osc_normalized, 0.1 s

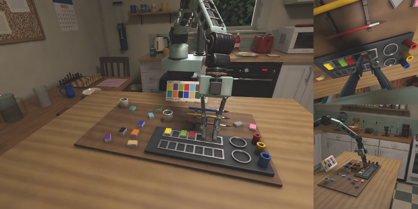R 709 245 56, 34 1 -94, -3 100 -1, 20. Base. Camera 1168 230 383, -84 -30 -45, -32 95 -4

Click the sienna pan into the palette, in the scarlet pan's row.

[0.000, 0.000, 0.000, 0.000, 0.000, 0.000, 1.00, 0.000, 0.000, 0.000]
